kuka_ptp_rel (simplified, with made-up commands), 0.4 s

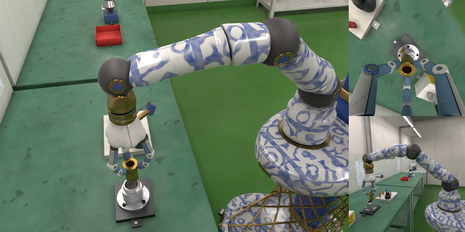R joints -17 44 -34 65 24 77 -104, 628 -8 987, 0 0 -100, 0 100 0, 33, tips 0 -24 145, 21 12 146, -22 12 146. Torso joints 497. Camera 728 509 1559, -30 -71 -63, -92 40 -1

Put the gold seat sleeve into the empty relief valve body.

PTP_REL {A1 -0.49, A2 0.72, A3 0.39, A4 -0.99, A5 0.03, A6 0.16, A7 1.15}
GRIP(17.8)
